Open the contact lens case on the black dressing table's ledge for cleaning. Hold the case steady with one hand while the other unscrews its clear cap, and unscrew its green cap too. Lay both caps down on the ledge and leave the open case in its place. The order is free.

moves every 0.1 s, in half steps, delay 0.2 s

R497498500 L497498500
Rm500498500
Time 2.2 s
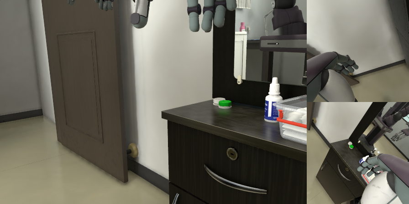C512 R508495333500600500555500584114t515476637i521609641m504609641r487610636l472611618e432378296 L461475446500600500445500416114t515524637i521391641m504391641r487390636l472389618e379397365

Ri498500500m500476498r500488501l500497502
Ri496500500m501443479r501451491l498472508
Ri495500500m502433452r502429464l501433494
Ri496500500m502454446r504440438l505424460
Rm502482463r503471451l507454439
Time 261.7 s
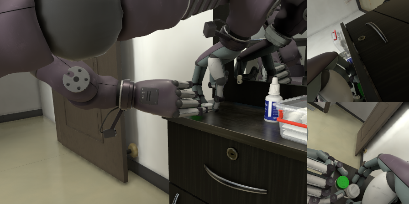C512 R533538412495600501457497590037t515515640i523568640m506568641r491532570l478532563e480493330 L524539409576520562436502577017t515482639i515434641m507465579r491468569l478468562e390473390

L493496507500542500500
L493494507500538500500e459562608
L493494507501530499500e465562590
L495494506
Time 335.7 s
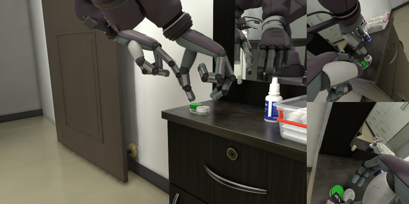C512 R529532407502600506600498507036t515516639i524567640m506568640r491533570l478532562e459449320 L498528422514599498402514514000t536408605i530375637m505469571r491472571l478471570e388466384

R497500500t500503500i500499500m500499500 L503500500t500504501
R497502500500502500500t501508499i500497499m500497499r500500498l500500498 L508506500t500502500r500499497
R499504499500504500500t500503500i500499500m500499500r500499500l501500500 L514512499500502497500
R499506499500506500500t500498500l500500501 L521520498
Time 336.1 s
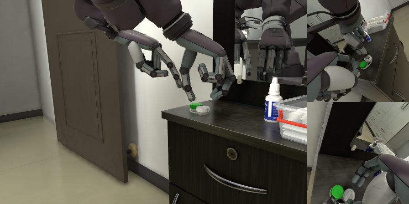C512 R529532407502600506600498507034t515518639i524566640m506567640r491533570l478532562e459449320 L498528422514599498402514514000t535411606i529382640m505469567r491471561l479469556e388466384

R499508499500508500500r500500501 L524522497498502496500
R499510499500508500500 L524524497498502496500
R499512499500510500500i500501500 L520526499498502496500
R499512499500510500500 L517526499500502494500
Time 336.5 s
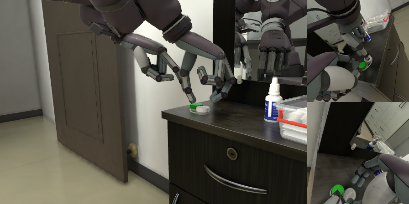C512 R529533407502600506600498504033t515518639i524566640m506566640r491532570l478532563e460449320 L502532421515599498402515515000t535411605i529382640m505469567r491471561l479469556e390470385

R499514499500510500500 L514526499
R497514500500508500500 L510522501501502496500
R497512500500506500500 L504520501500502497500
R497510500500506500500 L501516501500502497500
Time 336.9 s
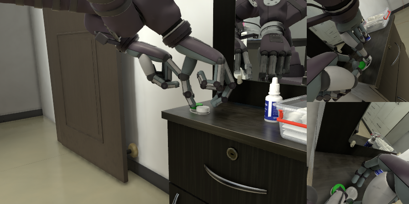C512 R529536406502600506600498498034t515517639i524567640m506566640r491532570l478532563e461450322 L505537422517598497403518516000t535411605i529382640m505469567r491471561l479469556e393476387

L500512500
R499502499 L499510499
L496508499
L494510500
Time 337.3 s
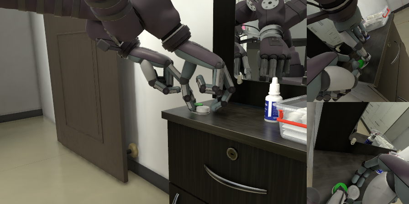C512 R528538406502600506600498495034t515517639i524567640m506566640r491532570l478532563e461451323 L506539422518598497403519517000t535411605i529382640m505469567r491471561l479469556e393477388

L493512502
L492516500
L492518500i500503501
L492520500i500504501
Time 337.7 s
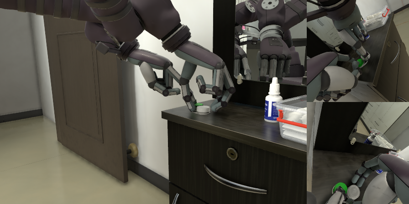C512 R529538406502600506600498495034t515517639i524567640m506566640r491532570l478532563e461451323 L506540422520598497404520517000t535411605i530379639m505469567r491471561l479469556e392476388

L492520500500500503500i500506502
L493520499
L493520499
hold
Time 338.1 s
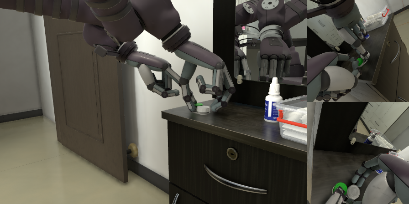C512 R529538406502600506600498495034t515517639i524567640m506566640r491532570l478532563e461451323 L505541422521598496404522517000t535411605i530377638m505469567r491471561l479469556e392475389

L493518499i499508503
Li499509504
hold
Li499510504
